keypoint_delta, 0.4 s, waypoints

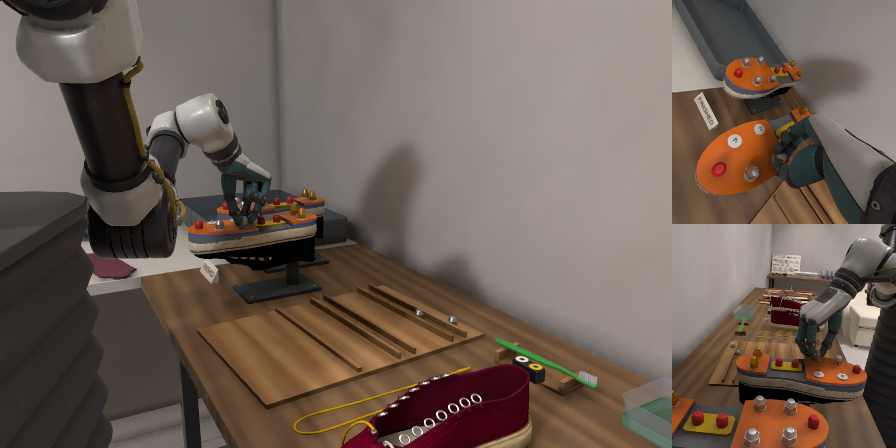R -183 244 1062, -1 100 0, 54 1 84, 10, tips 15 33 124, 24 57 125, 6 59 125, -10 43 56, -22 42 51. Base. Camera 418, 0 24 97, 100 1 0

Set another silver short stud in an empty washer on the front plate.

R499500500498499520504499482t502516495i499493497m500493497r500500500l501499501
